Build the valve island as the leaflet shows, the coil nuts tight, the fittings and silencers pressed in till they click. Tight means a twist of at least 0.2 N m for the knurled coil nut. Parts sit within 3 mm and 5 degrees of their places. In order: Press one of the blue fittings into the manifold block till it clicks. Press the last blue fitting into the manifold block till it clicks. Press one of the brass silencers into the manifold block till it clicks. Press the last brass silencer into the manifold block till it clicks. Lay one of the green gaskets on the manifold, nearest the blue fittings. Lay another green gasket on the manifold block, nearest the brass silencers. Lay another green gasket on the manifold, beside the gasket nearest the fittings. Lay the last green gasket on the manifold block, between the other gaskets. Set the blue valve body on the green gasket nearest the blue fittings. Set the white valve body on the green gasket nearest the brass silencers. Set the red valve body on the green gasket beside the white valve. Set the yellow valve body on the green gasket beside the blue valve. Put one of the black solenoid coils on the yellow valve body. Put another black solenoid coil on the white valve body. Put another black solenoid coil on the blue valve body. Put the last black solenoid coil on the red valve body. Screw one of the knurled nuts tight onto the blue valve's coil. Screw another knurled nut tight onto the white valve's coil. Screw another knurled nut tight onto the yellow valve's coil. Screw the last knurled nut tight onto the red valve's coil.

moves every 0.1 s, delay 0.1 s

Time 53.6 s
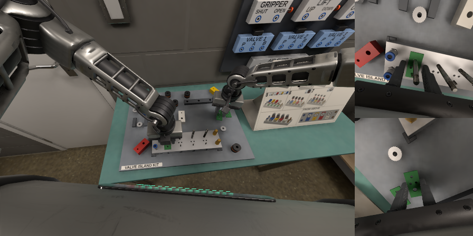C557 R550617331500600500402500520027e598527293 L489615295500600500600500508037e433519312 E504557

R483457476499494500500e505472494 L499457501
R477461467499492500500 L497461505500502500500
R473469461500490500500 L493474511499506500507
R472482458499490500500 L485488525499512500500
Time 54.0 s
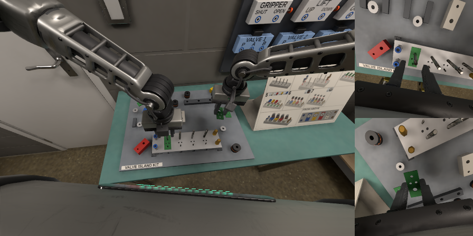C557 R542600320500600501400500509027e601516290 L488600297500600500600500506037e428508310 E504557

R471493459499490500500 L477497538500518500500
R475499465499491500500 L471504547500523500500e473503491
R480501471499492500500 L469508551500526500500
R487502481500495501500 L468512553500527500500
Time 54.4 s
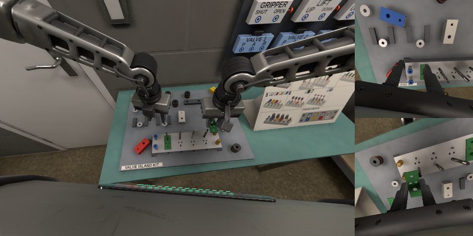C557 R531596303501600500400501495027e597513292 L478599314500600499597500477044e417508306 E504557

R493503490500498501500 L467516553501527500500
R497503496 L467518553501528500500
R499502499 L468518553501527500500
L470518550501525500500
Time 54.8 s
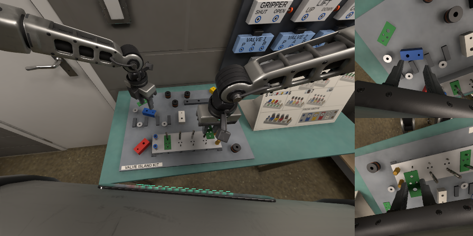C557 R528597299500600500400500492027e594514294 L462607340500600499577499436044e410517304 E504557

L474517544501523501500
L481516532501517501500
L490514519501511500500
L496509509
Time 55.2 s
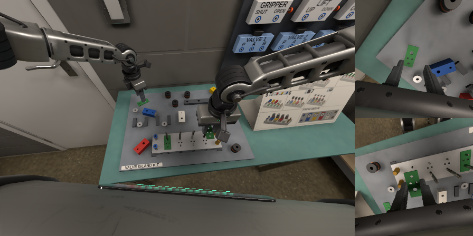C557 R528597299500600500400500492027e594514294 L453613354500600499560500420044e411523306 E504557

L500504503
L501501500
hold
L500500500
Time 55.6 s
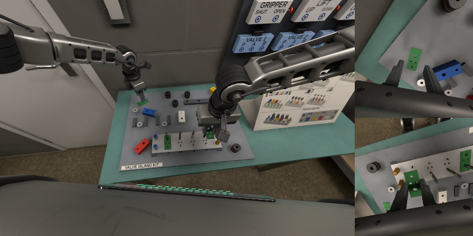C557 R528597299500600500400500492027e594514294 L453615355500600500558500418044e412526306 E504557

hold
R500501500
R500502500e498497501 L500502500
R500503500 L500504500
R500505500 L500510500500501500500
R500507499500499500500 L500515501500502500500
